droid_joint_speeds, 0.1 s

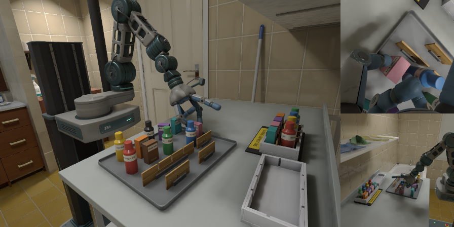R joints -87 80 11 136 7 2 102, 472 175 67, 51 -6 -86, -12 -99 0, 34, tips 0 -27 157, 125 0 136, 0 26 158, 24 0 99. Torso joints 590. Base. Camera 808 -384 315, -60 74 -30, 79 61 -6

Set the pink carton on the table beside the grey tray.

[0.00, 0.00, 0.00, 0.00, 0.00, 0.00, 0.00, 0.80, 0.000, 0.019, 0.000, 0.000, 0.000, 0.000, 0.000, -0.014, 0.001, 0.000, 0.000, 0.000, 0.000, 0.000, 0.000, 0.00]
